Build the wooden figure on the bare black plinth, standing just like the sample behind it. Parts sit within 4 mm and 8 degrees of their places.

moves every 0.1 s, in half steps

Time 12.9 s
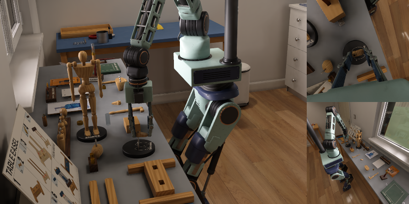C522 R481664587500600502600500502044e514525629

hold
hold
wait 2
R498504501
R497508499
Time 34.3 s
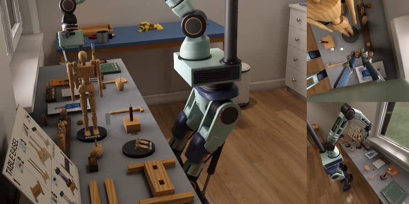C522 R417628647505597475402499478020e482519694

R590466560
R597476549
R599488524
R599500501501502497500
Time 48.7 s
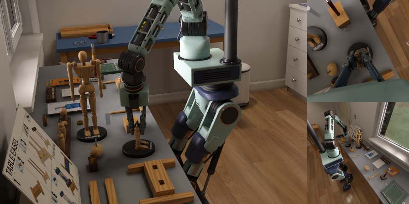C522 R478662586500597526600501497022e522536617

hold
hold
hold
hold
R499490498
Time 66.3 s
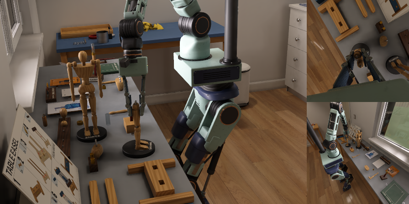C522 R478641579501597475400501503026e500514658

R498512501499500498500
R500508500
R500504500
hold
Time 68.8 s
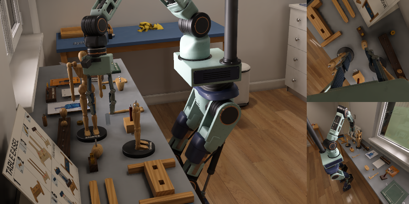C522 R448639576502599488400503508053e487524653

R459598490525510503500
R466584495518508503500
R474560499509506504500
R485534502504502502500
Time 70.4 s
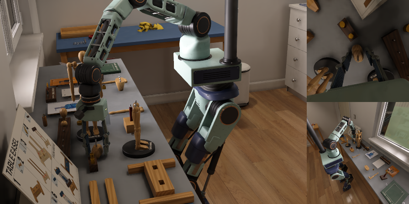C522 R441675575500600501401500513053e477551634

R500508500
R500504500
hold
R500502500500502500476
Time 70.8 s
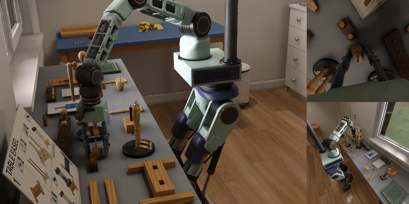C522 R441676575500600500401500514053e477552634

hold
hold
hold
hold
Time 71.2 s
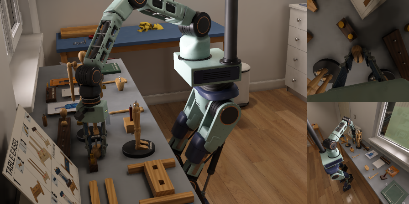C522 R441676575500600500401500514036e477552634

hold
hold
R500500500501500502490
hold
hold
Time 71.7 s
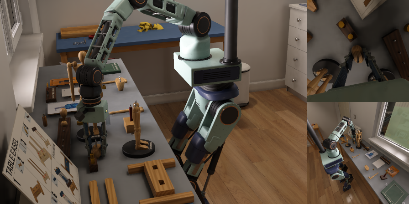C522 R441676575499600501401499514036e478552633

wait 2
R500490500
R503480501
R518474506
R534472510
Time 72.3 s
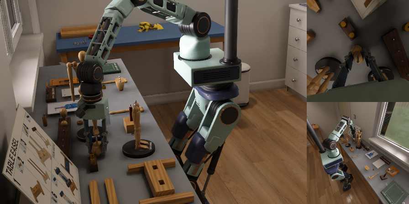C522 R441673576499600501401499514036e479548635

R547462511
R548448513
R540420516502498499500
R529394517501494497500
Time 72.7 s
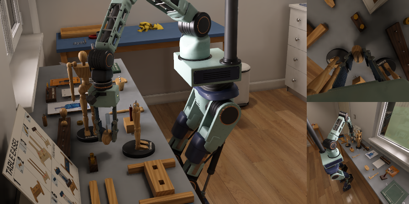C522 R452661579499600501401499514036e486535639

R521378515501492497500
R520376514501490497500
R524382509502488499500
R529392506502488499500
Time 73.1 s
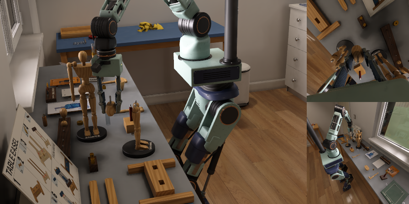C522 R457634582499600500400499506036e494521649

R546422503501490497500
R561458500501492497500
R571490501
R572512503502498499500
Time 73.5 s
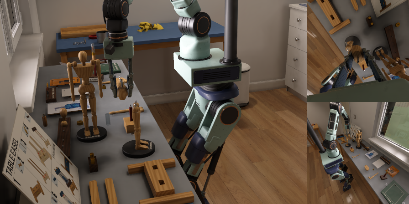C522 R469624582500600500400500501036e502514654

R553516503
R534512503
R515506502
R505502501
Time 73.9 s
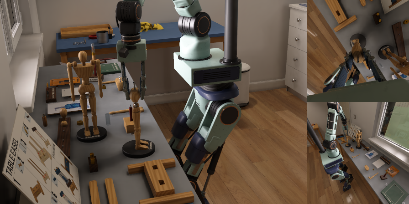C522 R478626583500600501400500500036e505513654

hold
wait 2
R499502498
R499506498
R499506498498498501500
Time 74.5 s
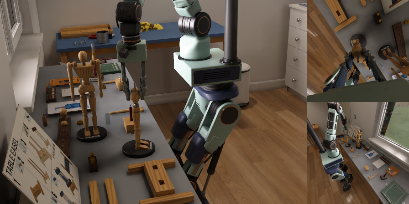C522 R478627583501600501400501500036e505513653

R500506500
R500506500
R498510501
R500512500
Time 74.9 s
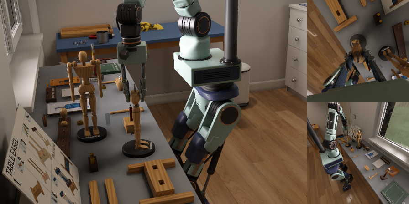C522 R478628583500600500400500499036e504513653

R500512500
R500510500
R500510500
hold
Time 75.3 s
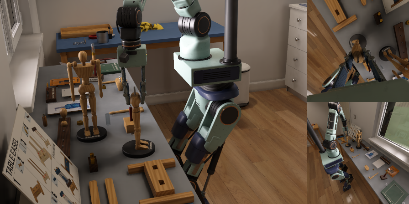C522 R478631583500600500400500499036e504514652

hold
hold
R500500500500500500517
hold
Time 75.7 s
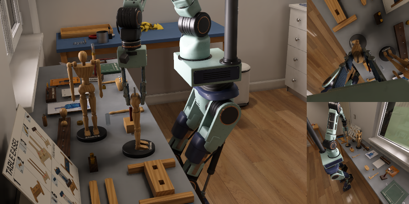C522 R478631583500600500400500499040e504514652

hold
hold
hold
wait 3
R500490500
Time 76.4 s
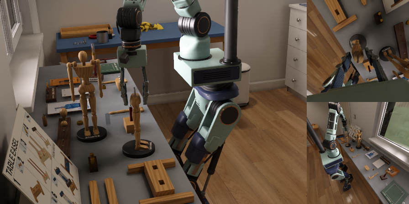C522 R478631583500600500400500499053e504514652

R500476500
R498456501
R498438501
R500426500
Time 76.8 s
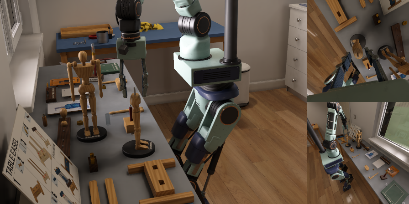C522 R477622583500600500400500499053e506512655

R499424503
R490416515500504500500
R479408531500508500490
R464410552502510499500
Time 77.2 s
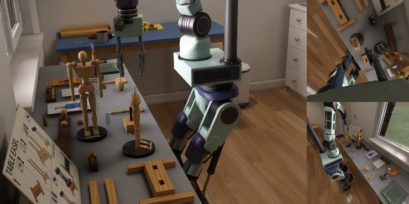C522 R476606585500600500400500502053e512507662

R451416569502510499500
R440426578500510500500
R433436587502512499500
R426450589502514499500
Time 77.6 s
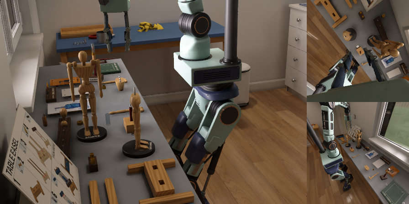C522 R463586603500600499401500511043e517503671

R418464589503514501500
R414476589503514501500
R410490587500514500500
R409506581500516500500
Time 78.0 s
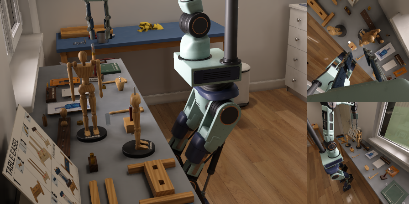C522 R444581623501600499402501521043e514503676

R408520576503516501500
R406540569503516501500
R409556558501516502500
R414572547501516502500
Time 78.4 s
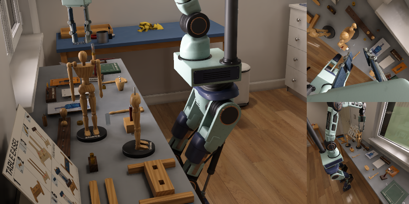C522 R427587636501600500405501532043e502508676

R420584537501514502500
R426596524501514502500
R436604513499512503500
R444612504499512503500
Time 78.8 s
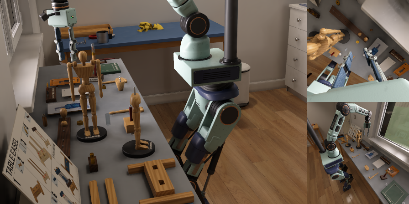C522 R408609644501600500410501543043e486517675

R451616497499512503500
R461622486499510503500
R471622480501508502500
R480624475501508502500
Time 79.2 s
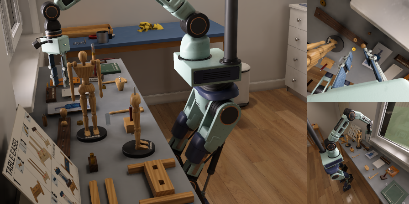C522 R399635643501600501413501550043e473530671

R486624473499508503500
R498608473
R506590475499502503500
R507564481
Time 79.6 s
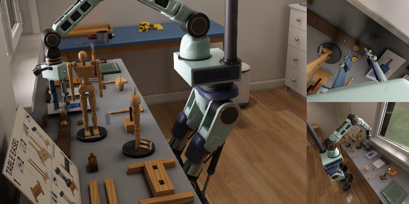C522 R398659637501600501415500553043e465542666

R505536490
R504516495
hold
hold
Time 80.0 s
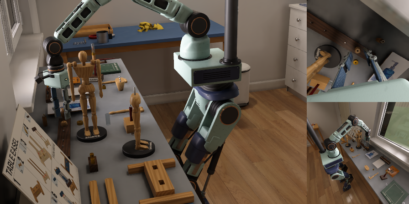C522 R399664636500600501415500553043e465544665

hold
R499524498
R501546497
R502544499
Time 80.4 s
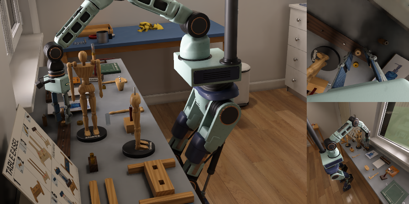C522 R399669636500600501415500553043e463547664

R500522500
R500510500
R500504500
R501502502
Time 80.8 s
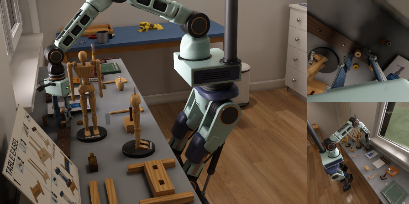C522 R399673636500600501415500553043e462549664

R501500502500500500478
hold
hold
hold
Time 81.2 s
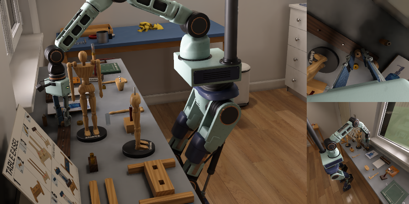C522 R399673636500600501415500553026e462548664

R500500500500500500492
hold
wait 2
R499490498
R499476498
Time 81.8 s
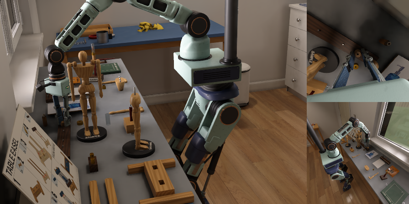C522 R399672636500600501415500553026e462548664

R500456500
R501438502
R507422508
R518414515
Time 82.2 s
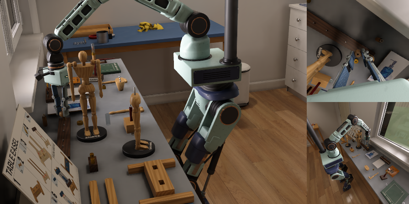C522 R399662636500600500415499553026e467540666

R542414526
R563418539
R581424545
R594430544
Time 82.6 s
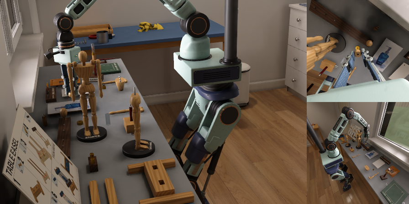C522 R412641644499600500416499553026e480522672

R602438537501496497500
R607444526501490497500
R609450511502484496500
R609454495502480496500
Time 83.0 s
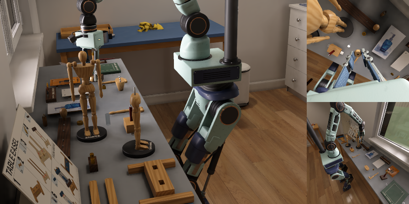C522 R435628650499600500412499548026e502508678

R606458471501474497500
R598464450501472497500
R586470429501472497500
R574476411501472497500
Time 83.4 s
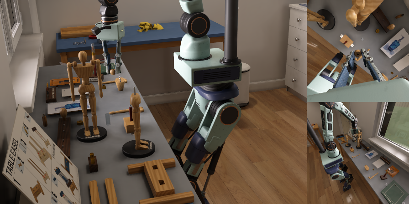C522 R456620640499600501404499530026e518502679

R565480395501472497500
R553482386499474498500
R542486381499478498500
R537488379499482498500
